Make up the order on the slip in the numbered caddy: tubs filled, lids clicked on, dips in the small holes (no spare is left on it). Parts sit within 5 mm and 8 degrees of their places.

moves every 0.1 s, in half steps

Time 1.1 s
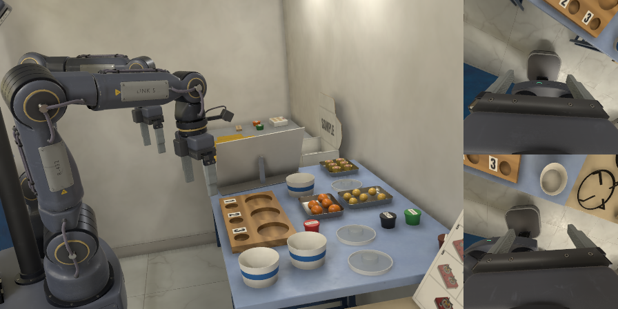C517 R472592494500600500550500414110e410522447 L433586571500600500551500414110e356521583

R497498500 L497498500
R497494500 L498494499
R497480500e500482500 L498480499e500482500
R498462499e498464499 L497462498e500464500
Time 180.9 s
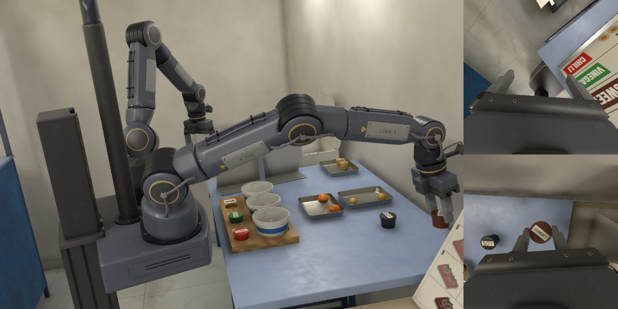C517 R615631509521598506526500404044e529557491 L457623671500600500582500443110e427507627

R422440550e454406485
R408464560500498500500e451414492
R406480563
R403492563
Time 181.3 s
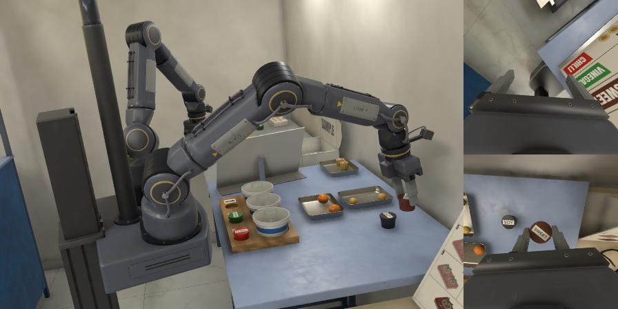C517 R597625521521598506527500404044e519539489 L457623671500600499582500443110e427507627

R402496565502498501500
R403498563
R402498565499496502500
R406496563
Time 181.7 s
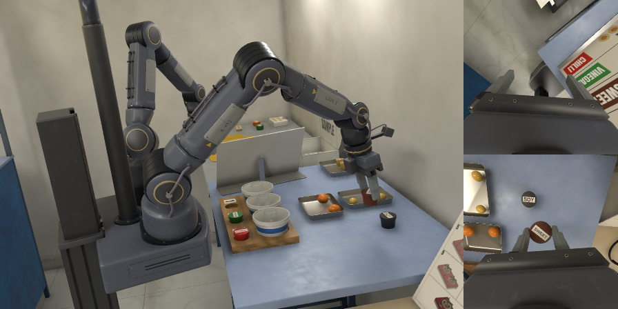C517 R580625532521598506529500404044e511528492 L457623671500600500582500443110e427507627

R406498563
R403498563502498501500
R404498562
R402496565
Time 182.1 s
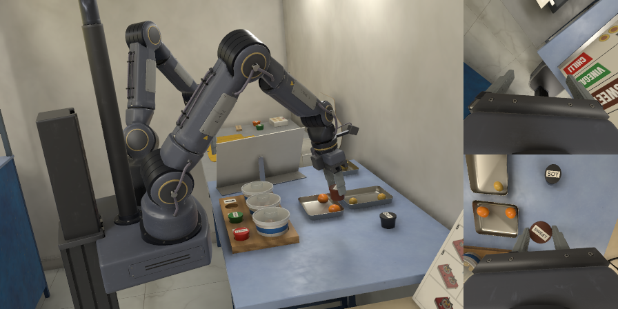C517 R558624547520598507530500405044e504520497 L457623671500600500582500443110e427507627

R403496563500498500500e476478527
R406496563
R404498562
R403498563500498500500
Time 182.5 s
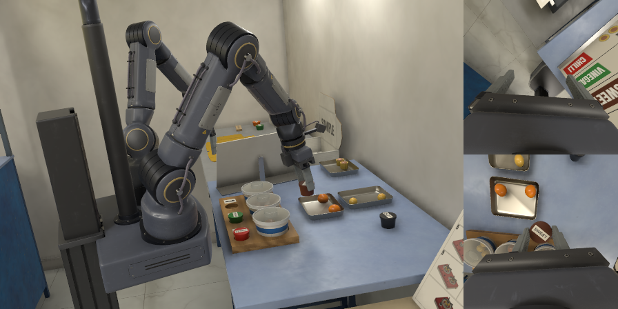C517 R539624560521598507531500405044e498516503 L457623671500600499582500443110e427507627

R403498563
R403498563
R403498563500498503500
R406498563
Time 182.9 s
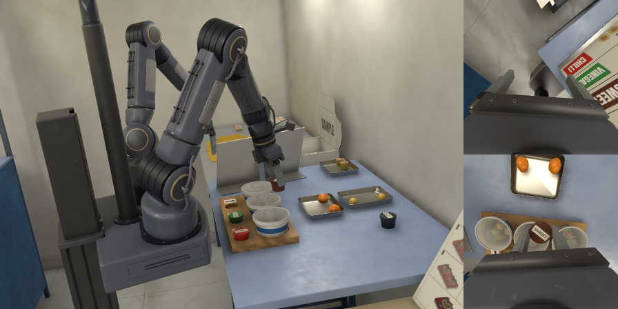C517 R519624573520598507532500405044e493513513 L457623671500600499582500443110e427507627

R404498562500498500500
R404498562500496500500
R405498560
R406506563502498501500
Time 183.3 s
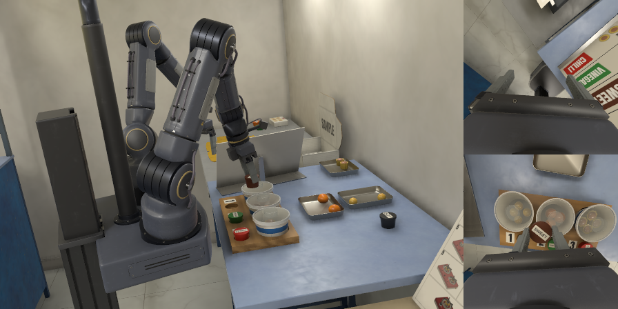C517 R500624586520598507534500406044e487512524 L457623671500600499582500443110e427507627

R407518561e476512569
R416542556
R433562543500498500500
R457574526
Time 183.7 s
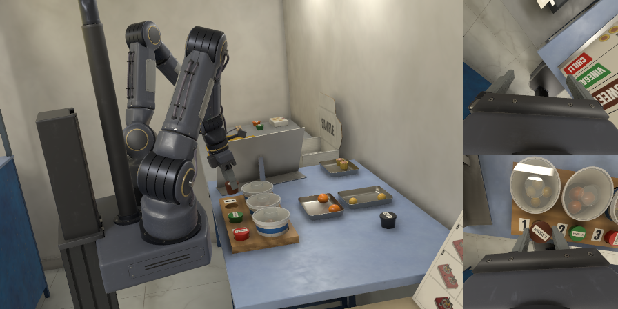C517 R484634597520598507534499406044e482516540 L457623671500600499582499443110e427507627

R480566510
R496540499
hold
hold
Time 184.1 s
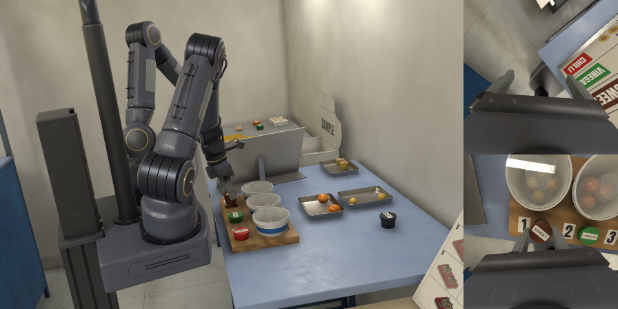C517 R483641597520598507535500406044e480520548 L457623671500600499582499443110e427507627

hold
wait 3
R501498496
hold
hold
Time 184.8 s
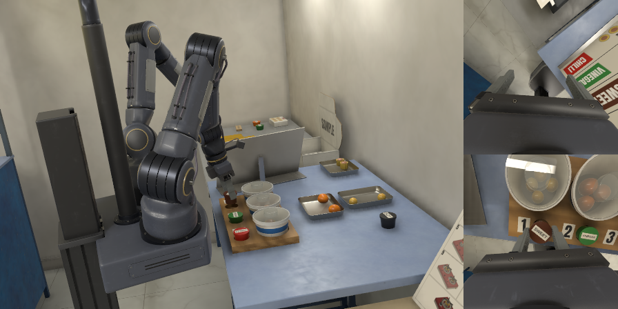C517 R483641597520598507535500406044e480520547 L457623671500600499582499443110e427507627

hold
R498514499502500501500
R498530499
R498538496
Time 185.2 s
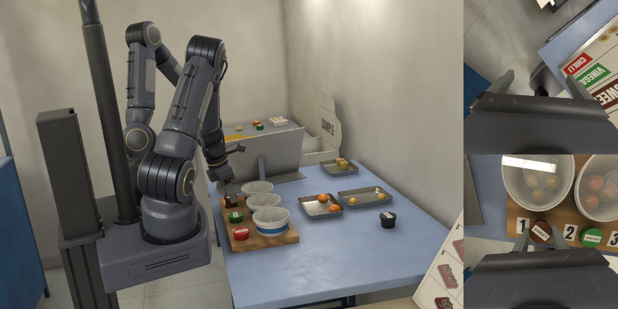C517 R484645597519598507535500406044e480521549 L457623671500600499582499443110e427507627

R500530497500502500510
R500518497500500500508
hold
hold
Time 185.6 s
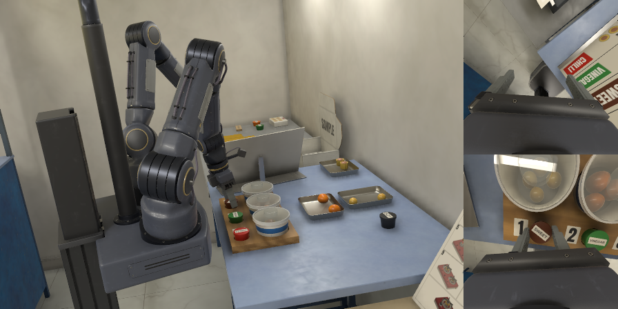C517 R484648597519598507535500406052e479524553 L457623671500600499582499443110e427507627

hold
hold
hold
hold
R497468498
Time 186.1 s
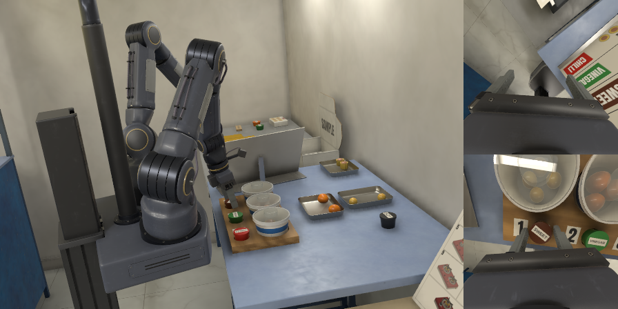C517 R484648597519598507535500406052e480524553 L457623671500600499582499443110e427507627

R500438493500502500540
R518424468499502504540
R536430442499502509540
R547438428496500512540
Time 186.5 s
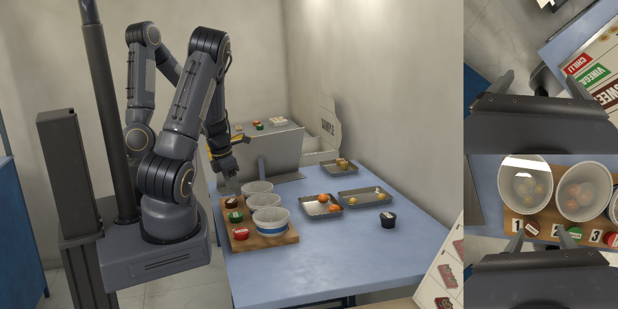C517 R488633590516599507533501406074e484516538 L457623671500600499582499443110e427507627

R547440423495500511540e544478391
R547442423495500511528e532482393
R551442421495500514500
R549444424495500514500
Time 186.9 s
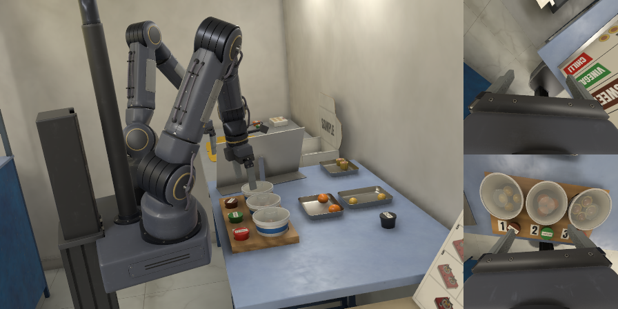C517 R497623577508600504534501406110e491512516 L457623671500600499582499443110e427507627

R548444426495500511500
R537452438496500509500
R528464454497500508500
R515480476
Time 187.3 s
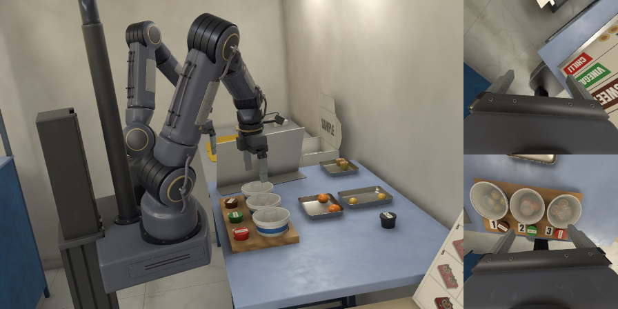C517 R506613563500600501534501406110e489510501 L457623671500600499582499443110e427507627

hold
hold
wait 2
R500500497
hold
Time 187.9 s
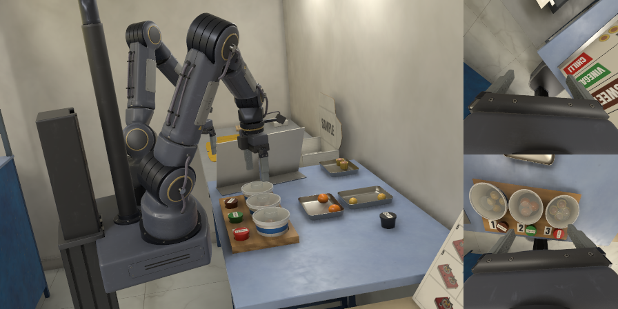C517 R506613563500600501533501406110e488510500 L457623671500600499582499443110e427507627

R500502497
hold
hold
hold
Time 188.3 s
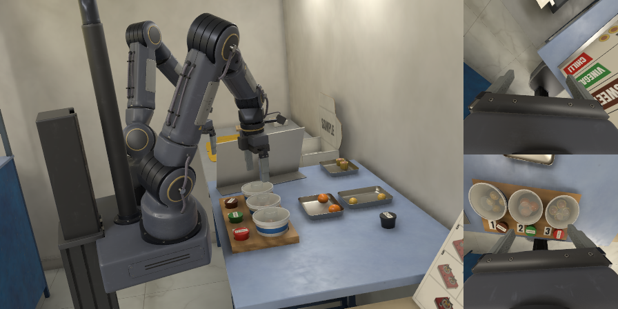C517 R507613563500600501533501406110e489510500 L457623671500600499582499443110e427507627

hold
hold
hold
hold
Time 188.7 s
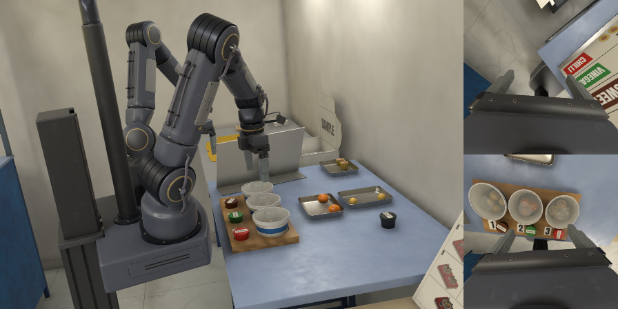C517 R507613563500600501533501406110e489510500 L457623671500600499582499443110e427507627

hold
hold
hold
hold
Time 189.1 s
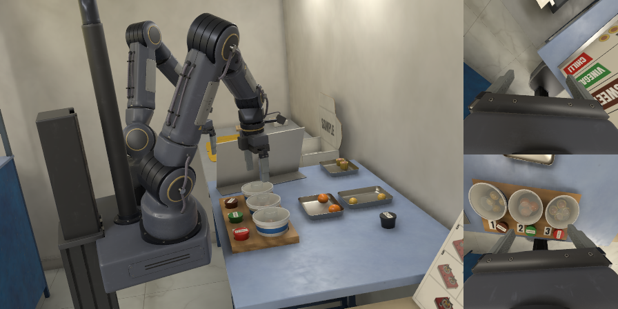C517 R507613563500600501533501406110e489510500 L457623671500600499582499443110e427507627

done
